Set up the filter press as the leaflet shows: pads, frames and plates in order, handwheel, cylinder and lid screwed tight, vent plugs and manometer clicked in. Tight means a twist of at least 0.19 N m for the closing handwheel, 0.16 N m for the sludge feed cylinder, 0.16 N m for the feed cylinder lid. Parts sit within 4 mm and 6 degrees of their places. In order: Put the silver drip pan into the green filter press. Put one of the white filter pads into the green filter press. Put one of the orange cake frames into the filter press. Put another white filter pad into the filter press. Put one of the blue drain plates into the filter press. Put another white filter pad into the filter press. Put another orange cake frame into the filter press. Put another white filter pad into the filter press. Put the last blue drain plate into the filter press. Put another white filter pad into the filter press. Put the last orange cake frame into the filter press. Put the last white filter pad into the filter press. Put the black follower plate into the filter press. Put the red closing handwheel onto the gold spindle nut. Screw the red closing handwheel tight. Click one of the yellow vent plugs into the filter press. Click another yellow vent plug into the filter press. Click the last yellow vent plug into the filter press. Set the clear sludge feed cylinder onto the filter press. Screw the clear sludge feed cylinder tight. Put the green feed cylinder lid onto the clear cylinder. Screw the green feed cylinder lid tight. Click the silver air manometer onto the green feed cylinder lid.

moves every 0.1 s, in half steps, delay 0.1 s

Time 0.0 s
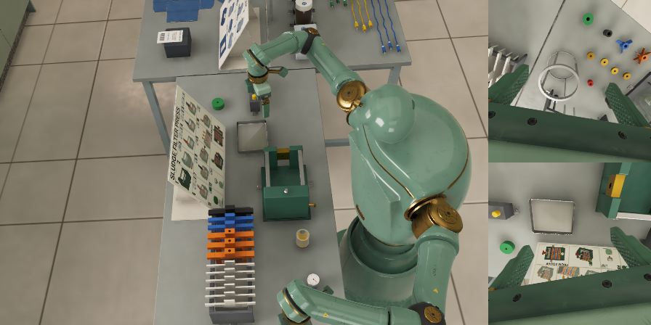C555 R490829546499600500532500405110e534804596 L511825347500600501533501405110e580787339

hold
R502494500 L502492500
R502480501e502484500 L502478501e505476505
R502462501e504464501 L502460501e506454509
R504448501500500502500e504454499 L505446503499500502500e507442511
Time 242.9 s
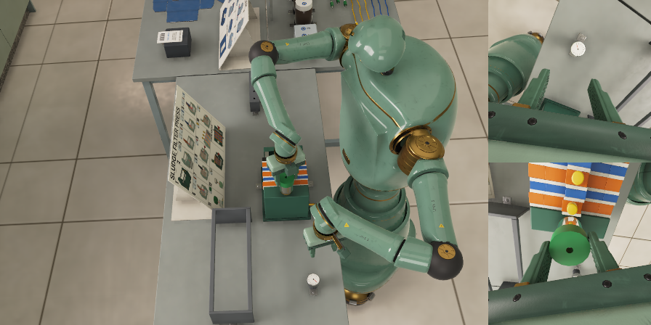C555 R509839473500600499599500517051e496765541 L534840409500600500404500472056e597783375

R501496496500618498500
R501496496500620498500
R501494496500620500500
R501494496498620500500
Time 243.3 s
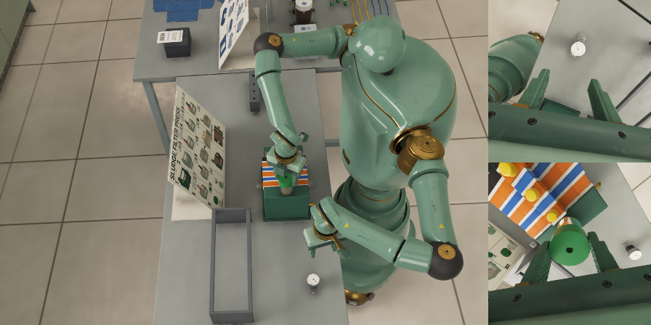C555 R509839473500600500567501426051e501756538 L534840408500600500404500472056e597783375

R499494496498620500500e524466488
R499494496498620500500e513484493
R499494496498620500500e503496497
R499494496500620500500
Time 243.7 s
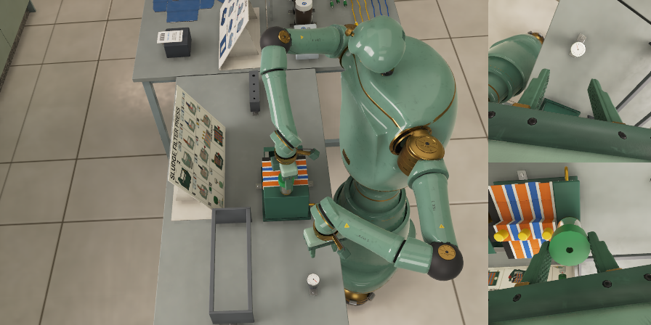C555 R509839473499600500496500400051e505751536 L534840408500600500404500472056e597784375

R499494496500610500500
R499494496500570500500
hold
hold
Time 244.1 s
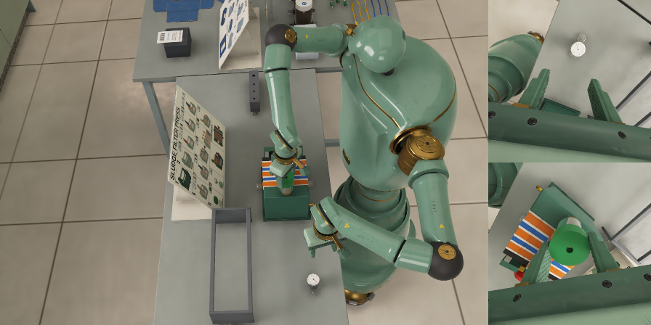C555 R509840473500600500436500423051e508747534 L534840408500600500404500472056e597783375

hold
R500500500500500500500
hold
hold
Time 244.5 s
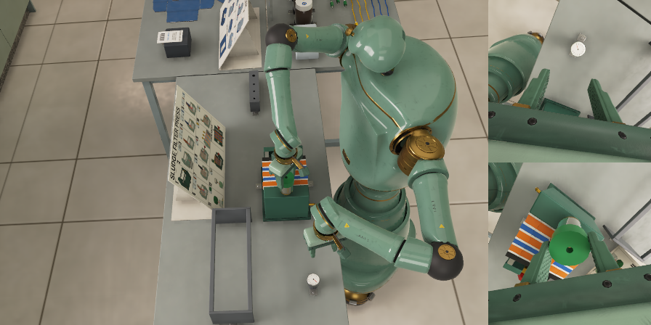C555 R509840473500600500436500424051e508747534 L534840408500600500404500472056e597783375

hold
R500500500500500500500
hold
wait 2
R500498500500490500512
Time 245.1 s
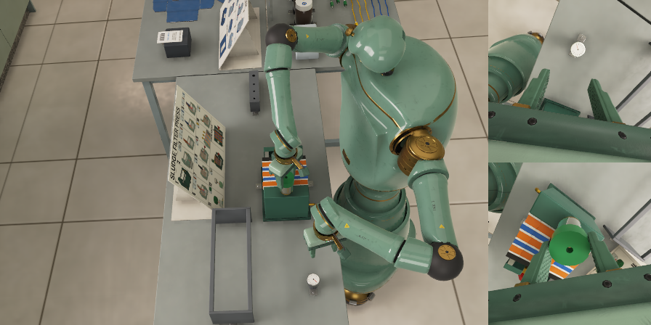C555 R509840473500600500435500424051e508747534 L534840408500600500404500472056e597783375

R500496498500452500500
R500496498500412500500
R500498500500394500500
R500500500498392500500
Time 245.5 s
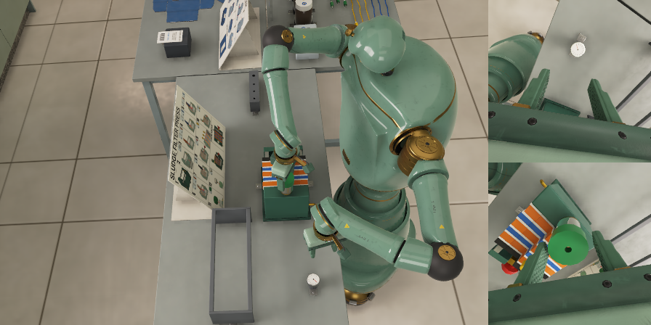C555 R509839472500600500474500403063e503753537 L534840408500600500404500472056e597783375

R502500500498392500500
R502500501500390500500
R500500502500392502500
R500500500500392500500
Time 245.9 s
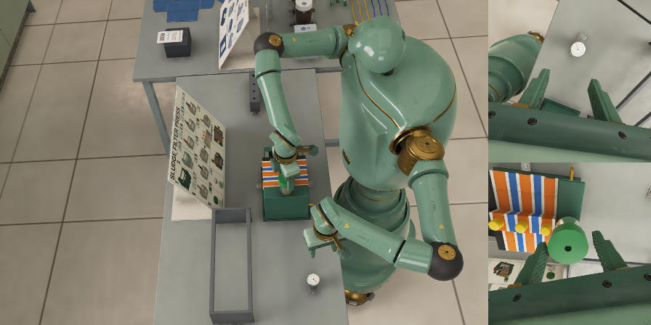C555 R509839472500600499561500421063e498762540 L534840408500600500404500472056e597783375

R500500502500392500500
R500500502500390500500
R502500501500390500500
R502500500500392500500
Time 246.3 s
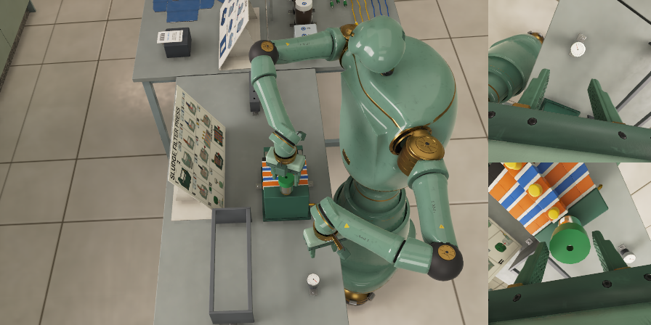C555 R509839472500600500598500481063e494772542 L534840408500600500404500472056e597783375

R500500500500392500500
R500500500500392502500
R500500502500390502500
R502500501500398500481
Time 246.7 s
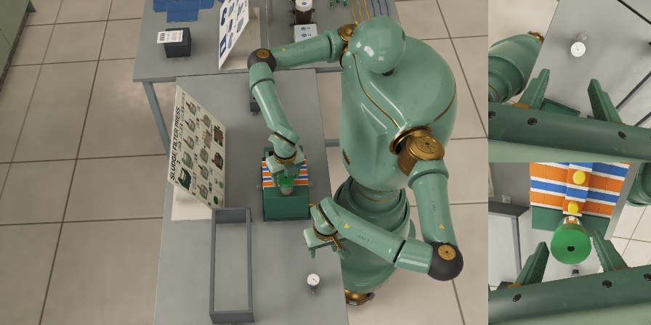C555 R509839472500600500582500557063e493781543 L534840408500600500404500472056e597783375

R502500501500436500500
R500500500500478500500
hold
R500500500498508500500
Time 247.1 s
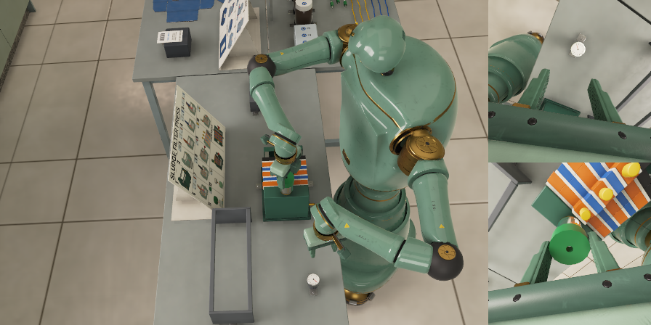C555 R509839473500600500553500585051e493784543 L534840408500600500404500472056e597783375

R500500498500548500500
R500500498500592502490
R500500498500614502500
R500500498500618500500
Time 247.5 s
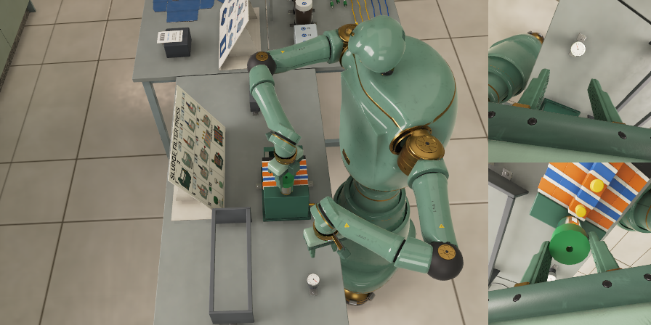C555 R509839473500600500590500543051e493777542 L534840408500600500404500472056e597783375

R500500498500616500500
R500500498500616502500
R500500498500616502500
R500500498500616500500
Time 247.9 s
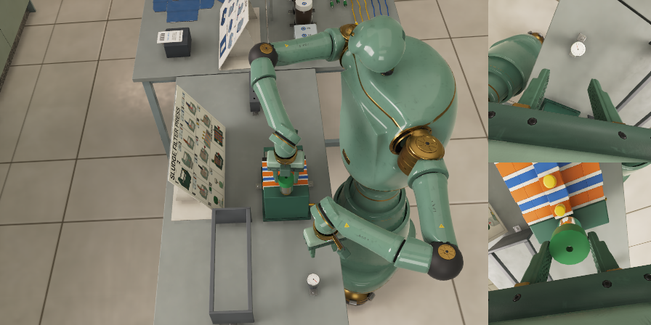C555 R509839473500600500595500470051e496767541 L534840408500600500404500472056e597783375

R500500498500616500500
R500498498500618500500
R500498498500616500500
R501498498500616500500
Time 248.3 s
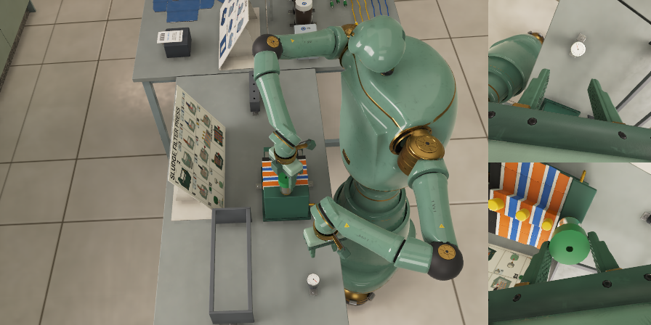C555 R509839473500600500530500405051e500758539 L534840408500600500404500472056e597783375

R501498498500616500500
R501498498502616500500
R501498496502616500500
R501498496502610500500
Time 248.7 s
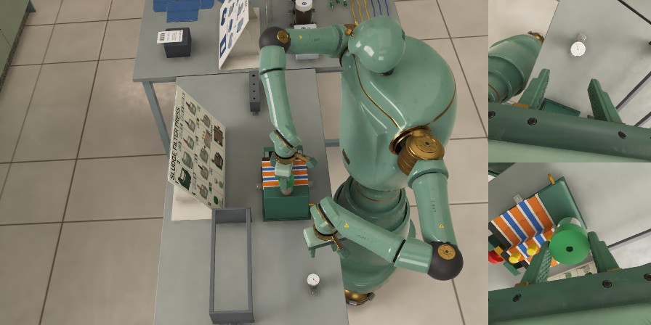C555 R509840473500600500457500410051e506749535 L534840408500600500404500472056e597783375

R501498496500570500500
R501498496500526500500
hold
hold
